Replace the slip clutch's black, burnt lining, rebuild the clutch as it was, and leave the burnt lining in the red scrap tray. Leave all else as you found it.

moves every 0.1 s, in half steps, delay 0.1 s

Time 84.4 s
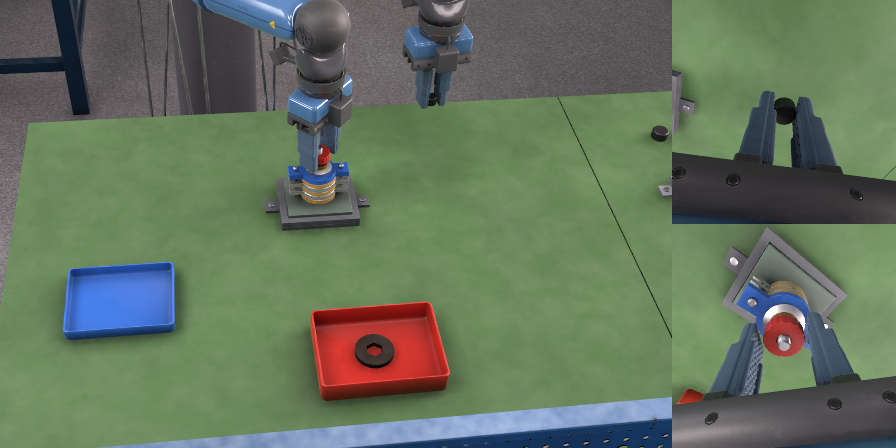C545 R504741529500600500558500581042e447685585 L548738562500600500596500529019e529684639

R500498500499398501500
R500500500500398500500
R500500500500398500500
R500500500500398500500
R500500500500398500500
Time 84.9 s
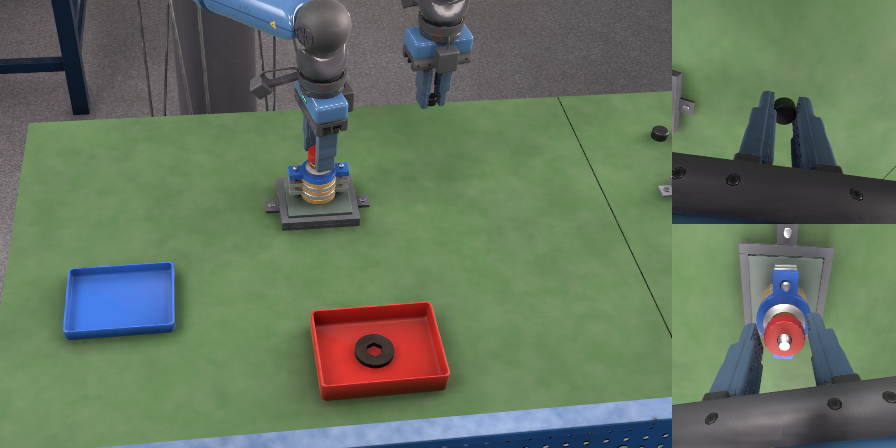C545 R504741529500600500456500590042e447685585 L548738562500600500596500529019e529684639

R500498500500400500500
R500498500500398500500
R500500500500398500500
R499500501500398500500
R499500501500398500500
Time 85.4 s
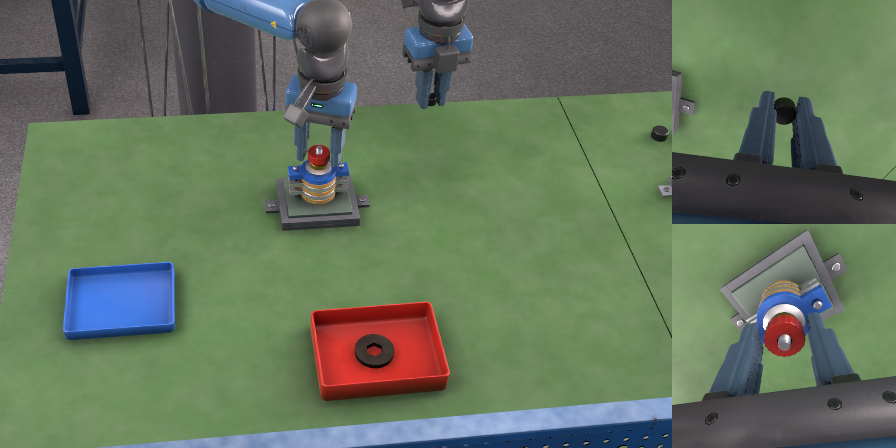C545 R504741529500600500401500514042e447685585 L548738562500600500596500529019e529684639

R500500500500400500500
R500500500500422500500
R500498500500462500500
hold
hold
